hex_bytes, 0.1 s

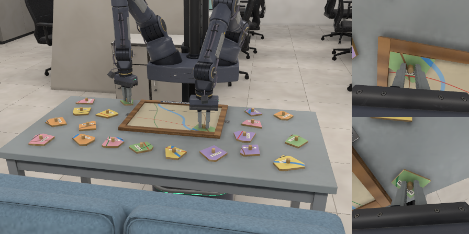R -248 647 1682, 0 100 0, -82 0 57, 14. L 100 640 1354, 0 100 0, -99 0 13, 19. Base. Camera 1450, -1 41 91, 100 2 0

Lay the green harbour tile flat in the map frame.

800800800800800800EB9800800800800800800BC6800800800
